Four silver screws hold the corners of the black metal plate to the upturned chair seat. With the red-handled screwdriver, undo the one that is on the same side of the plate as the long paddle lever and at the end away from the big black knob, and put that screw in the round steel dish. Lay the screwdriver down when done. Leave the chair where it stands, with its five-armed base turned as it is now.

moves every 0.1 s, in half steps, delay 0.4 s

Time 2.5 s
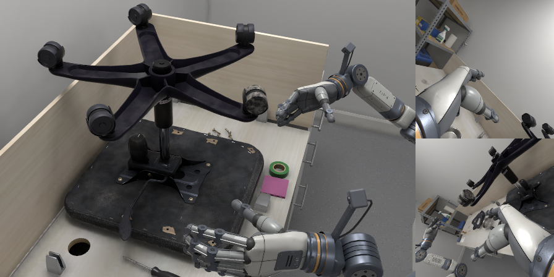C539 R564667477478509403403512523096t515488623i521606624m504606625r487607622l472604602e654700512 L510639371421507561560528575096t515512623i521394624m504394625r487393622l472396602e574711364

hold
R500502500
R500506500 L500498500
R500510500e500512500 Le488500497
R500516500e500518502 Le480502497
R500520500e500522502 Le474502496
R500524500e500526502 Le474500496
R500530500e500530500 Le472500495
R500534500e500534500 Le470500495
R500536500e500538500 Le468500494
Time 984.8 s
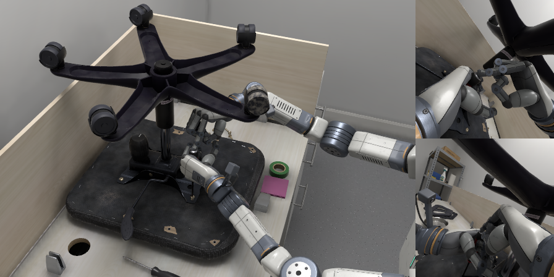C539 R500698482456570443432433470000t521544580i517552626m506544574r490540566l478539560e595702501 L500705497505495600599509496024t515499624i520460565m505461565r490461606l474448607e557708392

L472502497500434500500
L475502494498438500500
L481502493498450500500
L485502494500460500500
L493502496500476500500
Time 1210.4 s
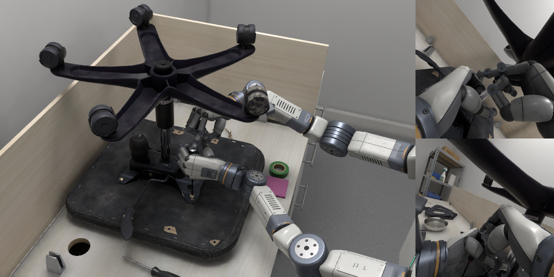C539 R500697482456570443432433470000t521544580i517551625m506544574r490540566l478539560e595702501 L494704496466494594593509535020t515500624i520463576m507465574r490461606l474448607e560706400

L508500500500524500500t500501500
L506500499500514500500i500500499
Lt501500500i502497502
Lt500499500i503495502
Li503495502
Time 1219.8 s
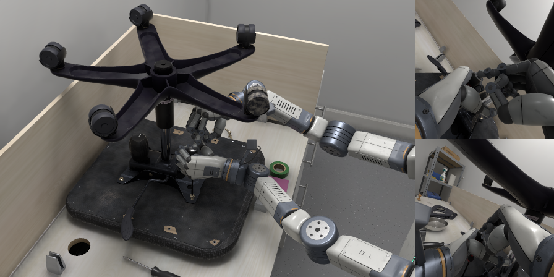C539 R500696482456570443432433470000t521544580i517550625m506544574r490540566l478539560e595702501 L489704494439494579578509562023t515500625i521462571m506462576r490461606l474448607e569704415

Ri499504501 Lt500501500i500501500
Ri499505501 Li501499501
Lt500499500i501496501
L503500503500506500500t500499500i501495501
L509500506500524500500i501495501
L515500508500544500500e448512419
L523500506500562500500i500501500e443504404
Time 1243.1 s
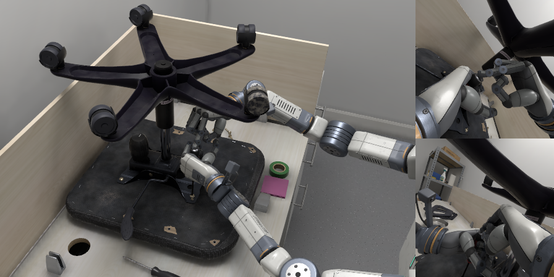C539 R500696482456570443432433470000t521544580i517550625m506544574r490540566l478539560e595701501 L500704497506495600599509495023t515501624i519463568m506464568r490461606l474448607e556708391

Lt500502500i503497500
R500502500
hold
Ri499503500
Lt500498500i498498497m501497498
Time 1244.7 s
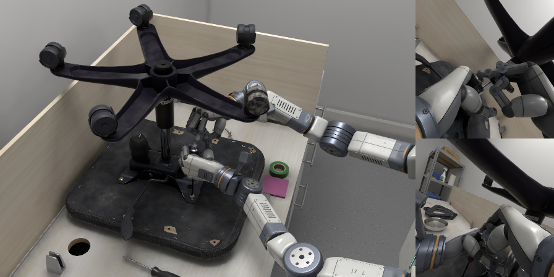C539 R500696482456570443432433470000t521544580i517551625m506544574r490540566l478539560e595702501 L493704496459494591590509542022t515499625i519462566m506463566r490461606l474448607e562705405

hold
hold
Li500502503m500501505
L500502500m500500507
Lt500502500i500501504m500499508
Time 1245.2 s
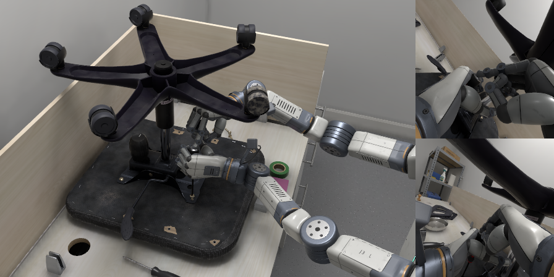C539 R500696482456570443432433470000t521544580i517550625m506544574r490540566l478539560e595702501 L489704494439495579578509561022t515499625i519462566m506463566r490461606l474448607e569703415

Li500501504m500500507
Lt500500499m500502503
Lt500499500i500502503m500503500
Li500502502m500502498
Lt500501500
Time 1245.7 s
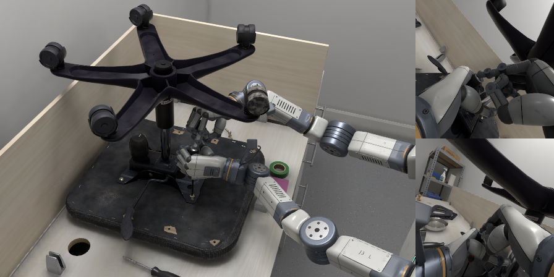C539 R500696482456570443432433470000t521544580i517550625m506544574r490540566l478539560e595702501 L489704494439495579578509562022t515500625i519464570m506463573r490461606l474448607e569703415

Ri499504501 Li500500501m500500499
Lt500499500
Lt500499500
Ri499503500
L500500502500502500500
L505500505500518500500
L513500507500538500500
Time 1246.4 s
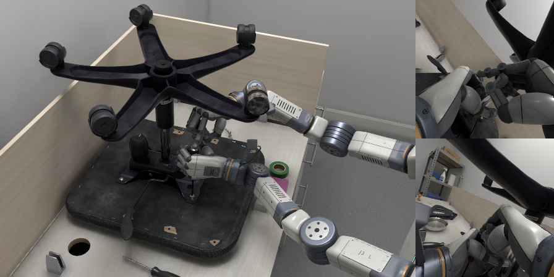C539 R500696482456570443432433470000t521544580i517551625m506544574r490540566l478539560e595702501 L489704494439495579578509561019t515500624i519466574m506465574r490461606l474448607e569704415

L519498505500556500500e443508406
L527498507501570502500e450496410
L526500504500560502500i500500499e471500435
L518504500498540500500i501500499e487504460
L513500499500530500500e493506478
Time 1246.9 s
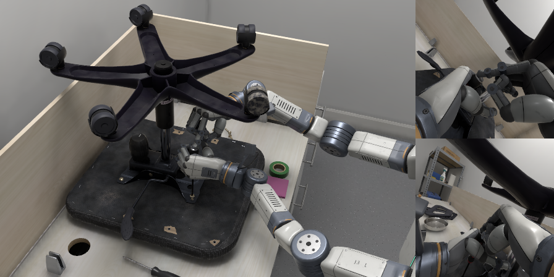C539 R500696482456570443432433470000t521544580i517550625m506544574r490540566l478539560e595702501 L493704496461495592591509539018t515499624i519466575m506465574r490461606l474448607e560706402

L510498500500528500500e499510487
L508502500500522500500e502512492
L502504499498512500500i500501500
Li499501500
Ri499504501 Li498501500
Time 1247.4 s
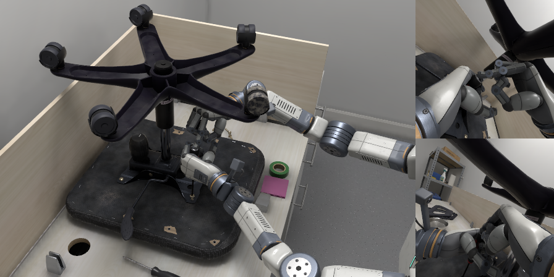C539 R500696482456570443432433470000t521544580i517549625m506544574r490540566l478539560e595702501 L500704497500494600600510500019t515499624i520466574m506465574r490461606l474448607e556707391

L500500500i498500500
Li499499500
hold
Li501498498m500499495
Li502498497
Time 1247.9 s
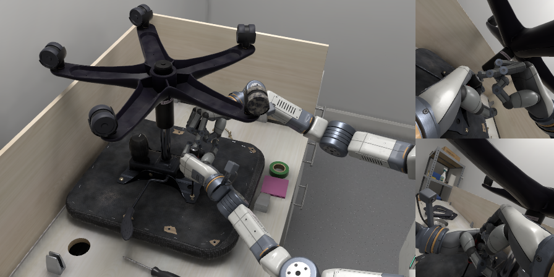C539 R500696482456570443432433470000t521544580i517550625m506544574r490540566l478539560e595702501 L500704497506495600599509495018t515500624i519467574m506465574r490461606l474448607e556707391

Ri500502500 Lm500499495
Li501500499m500498496
Lm500498496
Ri499503500 Lm500498496
Lm499498496
hold
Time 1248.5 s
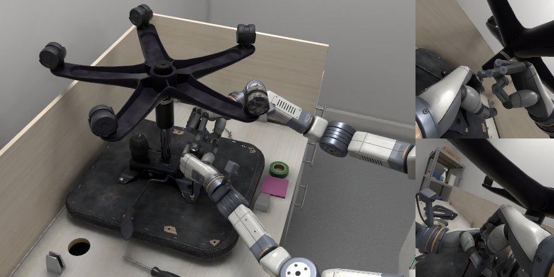C539 R500696482456570443432433470000t521544580i517550625m506544574r490540566l478539560e595702501 L500704497506495600599509495020t515500624i520464571m506464568r490461606l474448607e556707391

Lt500501500m499497498
Lm500497499
Lt499500500m501496500
Lt500499500
Lm501496500
hold
Lt500501500m500497498
Lm500498496
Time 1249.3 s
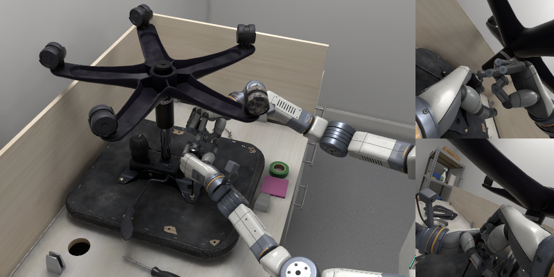C539 R500696482456570443432433470000t521544580i517551625m506544574r490540566l478539560e595702501 L500704497505495600599509495022t515500624i520464571m505462566r490461606l474448607e556707391

L498498500502492500500t500501500m499499495
L492498500502480500500m499499495
R500502502 L489500502500474500500t500499500m498499495
L487500501500470500500
L480500499500452500500t500501500m499497499
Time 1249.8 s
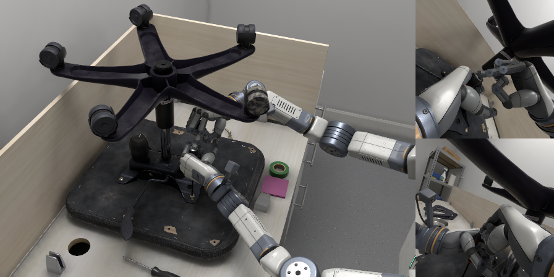C539 R500696482456570443432433470000t521544580i517551625m506544574r490540566l478539560e595702501 L500704497505495600599509496022t515500625i520464571m506461566r490461606l474448607e556707391

L472502495498434500500t500501500m500495501
L475502494498436500500t500500499m501495502
L479502493500446500500t500499500m502495502
L485502492500460500500
L493502496500478500500
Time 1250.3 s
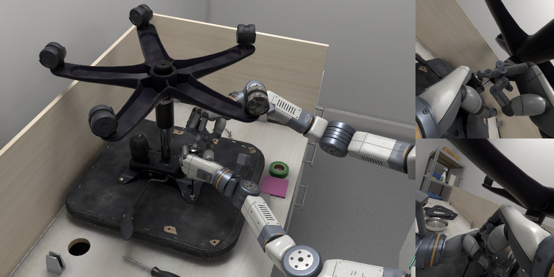C539 R500696482456570443432433470000t521544580i517550625m506544574r490540566l478539560e595702501 L495704497471494596595509529022t515500625i520464571m504462563r490461606l474448607e557705396

hold
hold
L500500500i500501503m500501504
Lm500501505
Li500502503m500500506
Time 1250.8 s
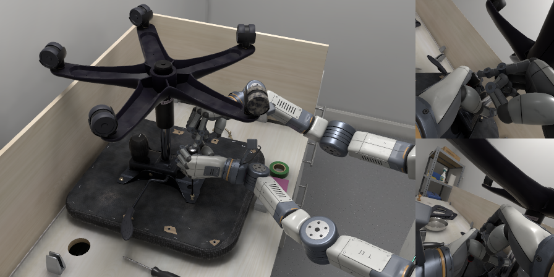C539 R500696482456570443432433470000t521544580i517550625m506544574r490540566l478539560e595702501 L489704494438495579578509562022t515500625i520464571m507460567r490461606l474448607e569703415

Lt500501500i500502502m500500506
Lm500501504
Lt500500499i500500499m500502500
Li499499496m500501497
Ri499504501 Lt500499500
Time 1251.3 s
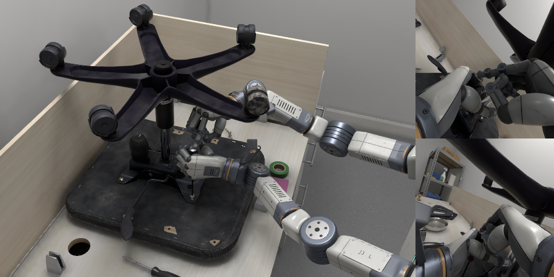C539 R500696482456570443432433470000t521544580i517550625m506544574r490540566l478539560e595702501 L489704494439495579578509562021t515500625i520466575m507461573r490461606l474448607e569703415

Li499498497
Li500498498
Ri499503500 Li501498500
Li502499502
L500500502500502500500i502501505
L505500505500518500500i502501504
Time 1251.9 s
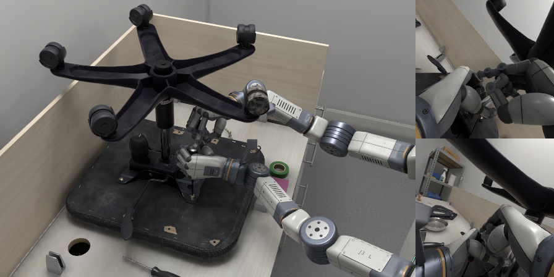C539 R500696482456570443432433470000t521544580i517550625m506544574r490540566l478539560e595702501 L489704494439495579578509561021t515499625i520464571m506462572r490461606l474448607e569703415

Ri499504501 L513500507500538500500t500501500i500502502
Ri499503500 L521500505500556500500i499501499
Ri499503500 L527498507500570502500t500501500i498501498e452500408
L526500504500562502500i498500496
L518502502500542500500t500499500i497500495
Ri499505501 L514502501500528500500i498500495
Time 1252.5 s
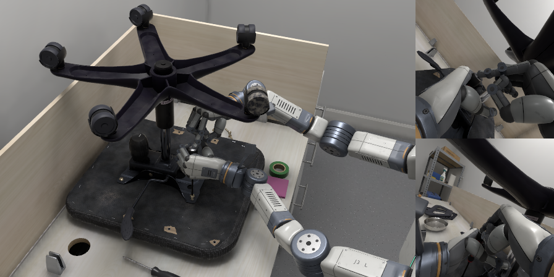C539 R500696482456570443432433470000t521544580i517550625m506544574r490540566l478539560e595702501 L493704496460495592591509540021t515500625i521465576m506462572r490461606l474448607e561706402

L510500500500526500500t500501500
Ri499506501 L510502500500524500500t500501500i501500501
L504504499498512500500t500500499i503500504
L500504500498504500500t500499500i503499507e497496497
R498502500i499506501 Li502499507
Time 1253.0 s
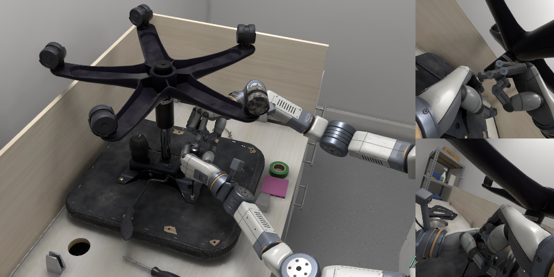C539 R500696482456570443432433470000t521544580i517549625m506544574r490540566l478539560e595701501 L499704497497494600599510504021t515500625i518465570m506462572r490461606l474448607e556706392

Li501499506
L500500500t500501500i499500500
Lt500500499i499501496
Lt500500499i499501495
Lt500499500i499501496
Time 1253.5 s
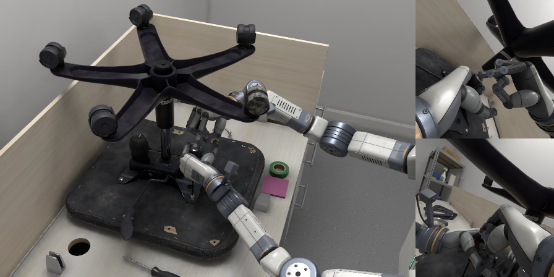C539 R500696482456570443432433470000t521544580i517550625m506544574r490540566l478539560e595702501 L500704497506495600599509495021t515500625i522464578m506462572r490461606l474448607e556708391

Li499500496
Li499500495m499500494
Ri499504501 Li498500494
Li498499495m499500493
Li499498496m498500493
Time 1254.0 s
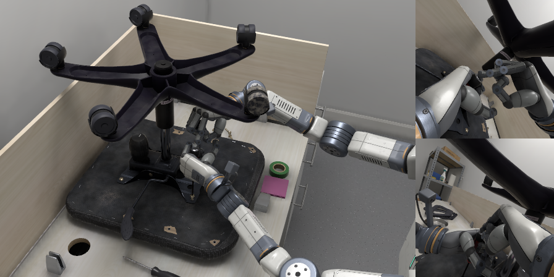C539 R500696482456570443432433470000t521544580i517550625m506544574r490540566l478539560e595702501 L500704497506495600599509495021t515500624i520465573m506462572r490461606l474448607e556708391

Ri500502500 Li501497499m498500493
Li502496500m499500493
Ri500501500 Li503496501m500499495
Li503496501m501498497
R500502502i499501500
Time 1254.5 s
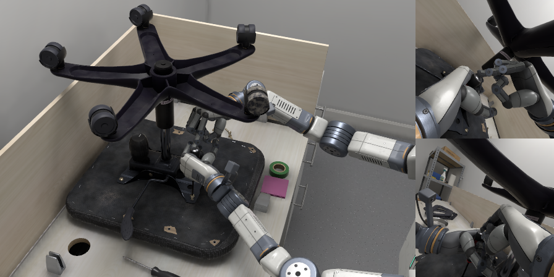C539 R500696482456570443432433470000t521544580i517552626m506544574r490540566l478539560e595702501 L500704497506495600599509495020t515499624i518464567m505464566r490461606l474448607e556708391

hold
hold
hold
L496498499502490500500
L492498500502478500500
L489500502500472500500
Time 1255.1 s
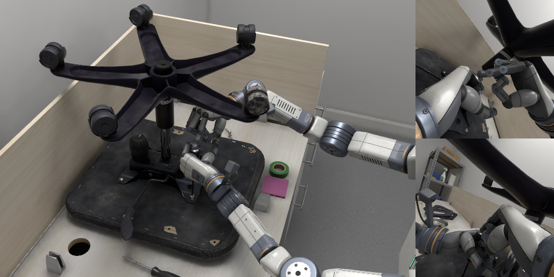C539 R500696482456570443432433470000t521544580i517551625m506544574r490540566l478539560e595702501 L500704497506495600599509495022t515499624i522460570m505464566r490461606l474448607e556708391

L485500501500468500500
L478498499500448500500
L472500495500434500500
L477502494500438500500
L481502493500448498500
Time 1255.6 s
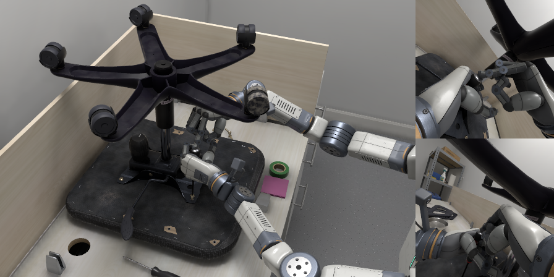C539 R500696482456570443432433470000t521544580i517550625m506544574r490540566l478539560e595702501 L497704497486495599599510514022t515499624i522460570m505464566r490461606l474448607e556706394

L487502495500462498500
L495500497500480500500
R499504498
hold
Ri499503500
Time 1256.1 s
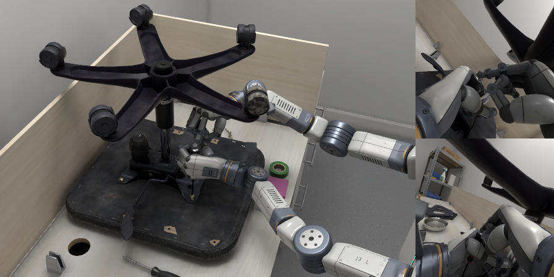C539 R500696482456570443432433470000t521544580i517549625m506544574r490540566l478539560e595701501 L490704495440495580580509560022t515499624i522459569m505464566r490461606l474448607e568704413

Ri499504500 Lt500502500i500502503m500501505
R499502498 Lm500500507
Lt500501500i500501504m500499508
Lt500499500i500501503m500500506
Ri499505501 Li499503502m500502503
Lt500502499i498503500m500502500
